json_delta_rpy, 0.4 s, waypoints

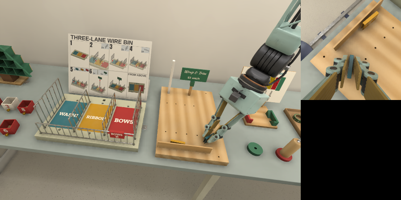R 543 -27 39, 5 37 -93, 99 -12 0, 17. Camera 373 439 603, 57 -46 -68, -59 -80 6

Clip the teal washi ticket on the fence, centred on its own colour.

{"arm": {"position": {"x": -1.1, "y": -4.3, "z": 0.0}, "rotation": {"roll": 0.2, "pitch": 0.3, "yaw": 0.4}}}
